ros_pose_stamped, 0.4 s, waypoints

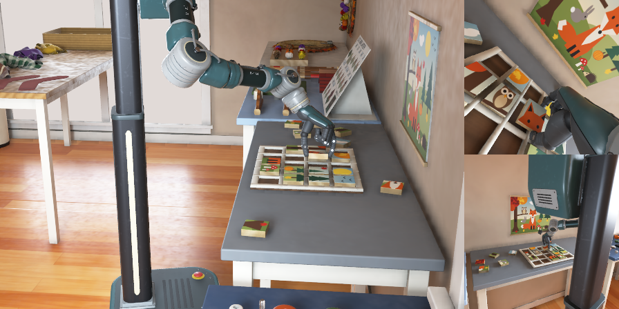R 433 -342 57, -6 -16 -99, 97 -26 -1, 33, tips 15 14 124, 15 78 126, 6 45 62, -10 42 56, -22 42 51. Base. Camera -55 -1941 589, 14 94 -31, 99 -15 0
pose: {position: {x: 0.4329, y: -0.3419, z: 0.0569}, orientation: {x: 0.791, y: 0.606, z: -0.070, w: 0.046}}
gripper: {position: 0.0326}
thumb: {thumb_x: 0.0149, thumb_y: 0.0140, thumb_z: 0.1243}
index: {index_x: 0.0154, index_y: 0.0783, index_z: 0.1256}
middle: {middle_x: 0.0065, middle_y: 0.0450, middle_z: 0.0624}
ring: {ring_x: -0.0098, ring_y: 0.0423, ring_z: 0.0559}
little: {little_x: -0.0221, little_y: 0.0420, little_z: 0.0511}
base: {forward: 0.0000, left: 0.0000, turn_left: 0.000}

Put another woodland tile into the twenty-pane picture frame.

pose: {position: {x: 0.4329, y: -0.3391, z: 0.0380}, orientation: {x: 0.790, y: 0.605, z: -0.084, w: 0.059}}
gripper: {position: 0.0171}
thumb: {thumb_x: 0.0152, thumb_y: 0.0248, thumb_z: 0.1232}
index: {index_x: 0.0162, index_y: 0.0680, index_z: 0.1245}
middle: {middle_x: 0.0065, middle_y: 0.0450, middle_z: 0.0623}
ring: {ring_x: -0.0099, ring_y: 0.0418, ring_z: 0.0562}
little: {little_x: -0.0217, little_y: 0.0420, little_z: 0.0510}
